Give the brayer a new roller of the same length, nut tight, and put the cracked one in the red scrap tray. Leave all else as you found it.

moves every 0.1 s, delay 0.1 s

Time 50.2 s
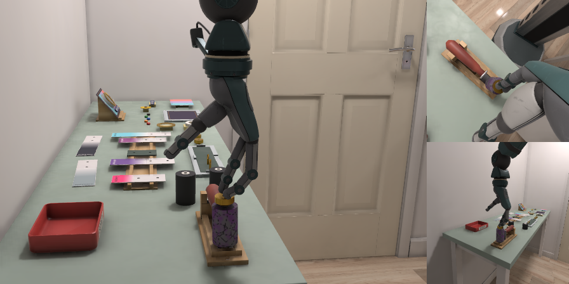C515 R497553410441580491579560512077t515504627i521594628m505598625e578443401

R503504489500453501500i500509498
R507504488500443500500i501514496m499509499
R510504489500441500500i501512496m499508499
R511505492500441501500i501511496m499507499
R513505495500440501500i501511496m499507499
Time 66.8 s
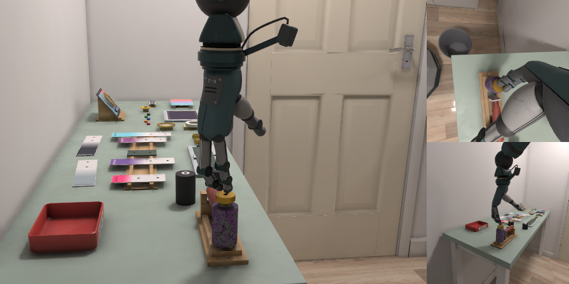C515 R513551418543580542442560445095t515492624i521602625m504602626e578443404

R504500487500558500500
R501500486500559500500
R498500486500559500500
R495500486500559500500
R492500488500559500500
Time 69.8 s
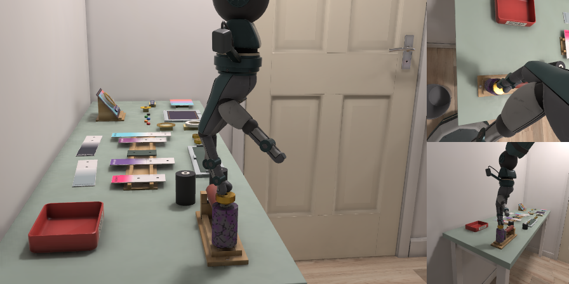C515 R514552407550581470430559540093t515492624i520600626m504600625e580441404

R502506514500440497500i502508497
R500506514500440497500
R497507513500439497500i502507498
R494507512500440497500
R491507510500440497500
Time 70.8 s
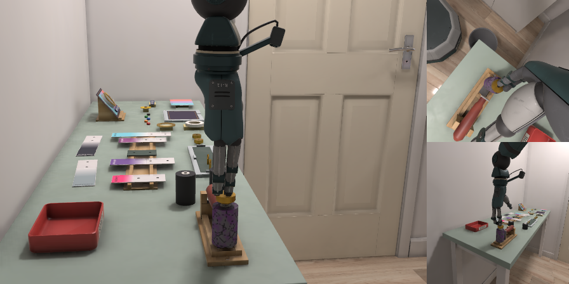C515 R505552420491580560510560421096t515492624i521603625m504603625e576445403

R488508494500439499500
R490508492500439500500
R493508494500453501500i503502499m500501500
R496508498500476501500
hold
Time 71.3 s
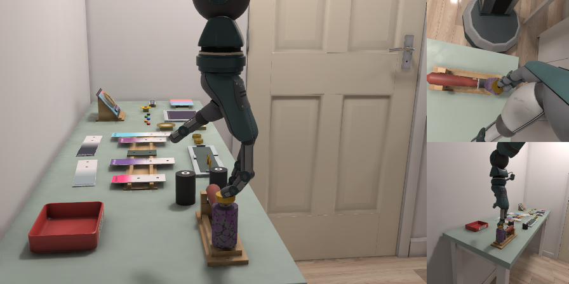C515 R498552415446581524574559469096t515492624i520603625m504603625e577444401

hold
Ri504502500
R498504502
R498499502
R500497505500512503500
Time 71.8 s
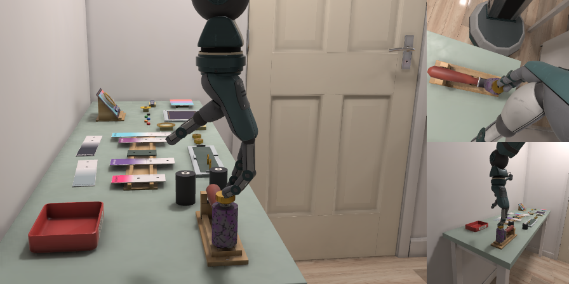C515 R498552414445581520576559473096t515492624i522603625m504603625e577444401

R504497509500536502500i500499500m501499500
R508498510500553501500i498498500
R510499510500558500500i497498500m500498500
R512500507500558500500i498499500
R514500504500559500500
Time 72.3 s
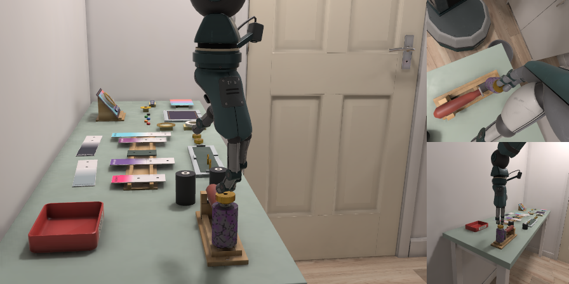C515 R502551420476580555533560427095t515492624i522602625m504602625e577444402

R514500501500559500500
R514500498500558500500
R514500495500559500500
R512500492500559500500
R509500490500559500500
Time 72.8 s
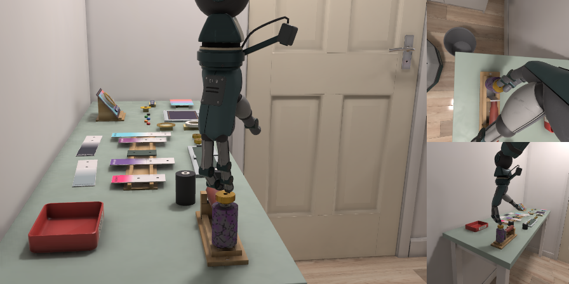C515 R512551419539580546449560439095t515492624i521602625m504602625e578444404

R507501488500559500500
R504500486500558500500
R502500485500559500500
R498500486500559500500
R495500487500558500500
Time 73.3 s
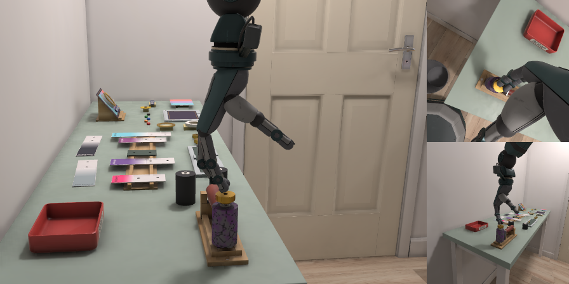C515 R515551409559580486423560519095t515492624i521602625m504602625e580442404

R492500488500559500500
R489500490500559500500
R488500493500559500500
R487500496500559500500
R486500499500559501500
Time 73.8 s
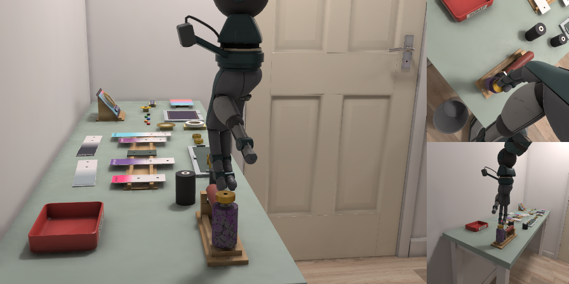C515 R508551403513580441483560578095t515492624i521602625m504602625e582440403

R486500501500559500500
R487500504500559500500
R487501508500559500500
R490501511500559500500
R493501513500559500500
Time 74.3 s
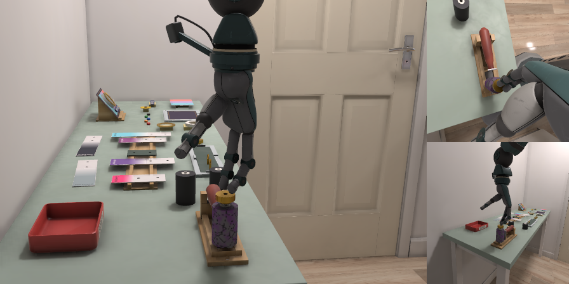C515 R499551406453580462562560550095t515492624i521602625m504602625e580441401

R495504510500546500500
R498508505500522500500
R501508498500492500500
R503507491500463500500i500501500
R504506488500446501500
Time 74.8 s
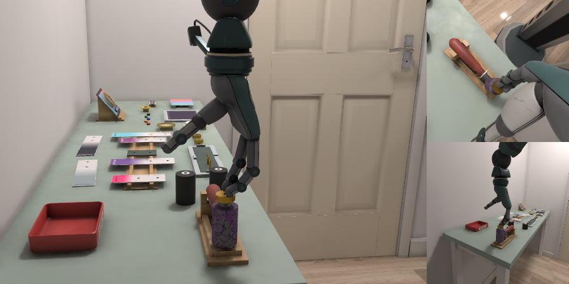C515 R498552409443580483577560523093t515492624i522599626m504600625e578443401

R507506488500441501500i499503500m500502500
R510506490500439501500i499504499
R512507492500439501500i499505499m500502500
R514507495500440501500m500502500
R515507498500440500500i500506498m500503500
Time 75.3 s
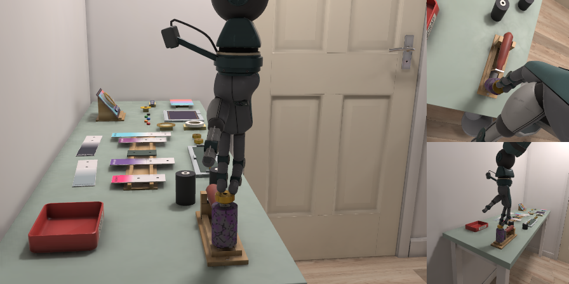C515 R504552403489580441515560578093t515492624i521599626m504601625e580441402

R514507501500440500500
R514507504500439499500i500507498
R513507507500439499500m501504500
R511507509500440498500i501507498
R508507511500440498500i501508498
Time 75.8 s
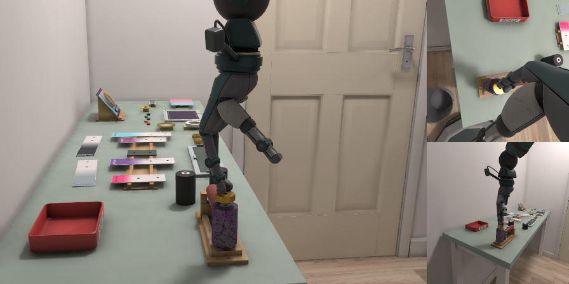C515 R513552406547581465434559548093t515492624i520600626m504601625e581441403

R505507513500440498500m500504500
R502507514500440497500i502507498
R500507514501439497500i502507498m500504500
R497507513501439497500
R494507512501440496500i503506498m499504499
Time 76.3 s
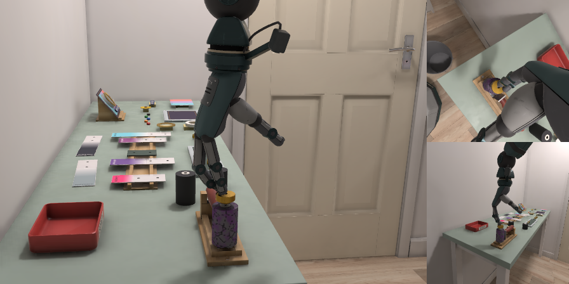C515 R514552416551582528427558464095t515492624i520602625m505602626e579443404

R491507510501439496500
R490508508501439497500
R489508505500440497500
R488508502501440497500m499502500
R487509499500439498500i503504499m499502500
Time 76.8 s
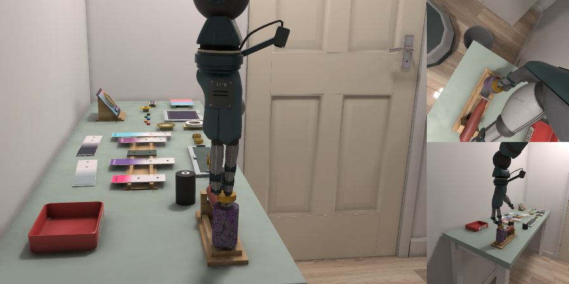C515 R506551420498580560501560420096t515492624i520604625m505603625e577444403

R487509497500439499500i503503499
R488508494500439499500m499502500
R490508492500440500500i504502499
R493505493500453501500m499501500
R496500498500476502500i504501499
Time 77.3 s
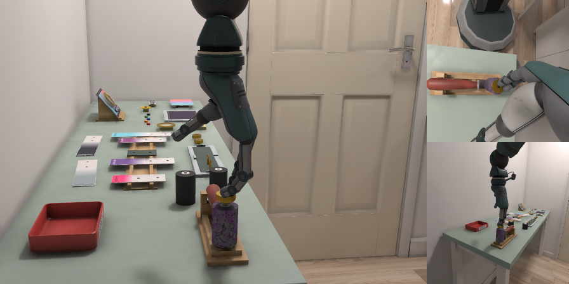C515 R498552415447581527572559464096t515492624i520603625m504603625e577444401

R498496501i504501500
R499493501i501500500m500500501
R500494500i498498501m500499500
R500497500i497497501m501498500
hold
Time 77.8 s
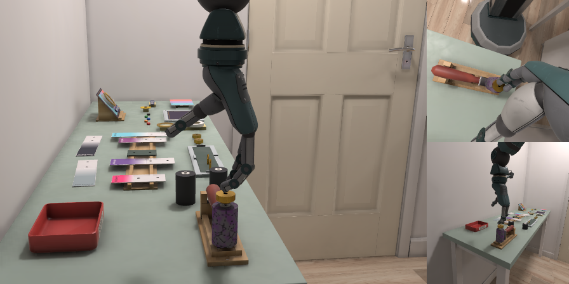C515 R497549415443580520575560473096t515492624i523604625m503603625e578443401

hold
hold
Ri499500500m500493500
Rt500498500i497502500m500469493
Rt500497499i495503499m501448472
Rt500497499i495503499m502452455
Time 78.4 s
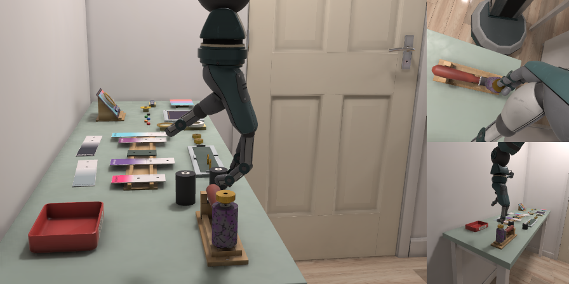C515 R497549415443580520575561474087t515490624i520604625m504583622e579442401

Rm503472461
hold
Rm500498493
Rm500500494
hold
